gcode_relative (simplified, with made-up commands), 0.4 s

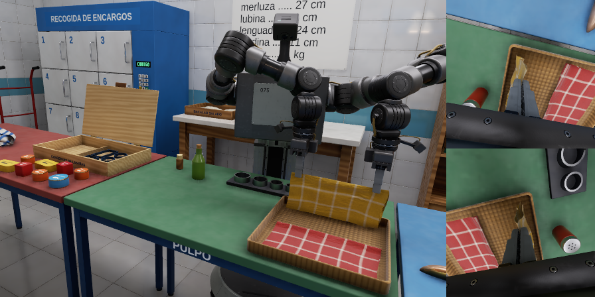R 425 81 139, -3 0 -100, -96 28 3, 2. L 488 297 139, -3 1 -100, 96 -28 -3, 2. Base. Camera 1391 7 466, -95 -17 -26, -19 98 4

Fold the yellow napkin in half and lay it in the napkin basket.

T1 G91 G1 X43.4 Y-12.9 Z-45.2 A0.9 B3.0 C-0.4 S4.3
T2 G91 G1 X43.3 Y-13.5 Z-44.8 A0.8 B2.9 C0.0 S0.0
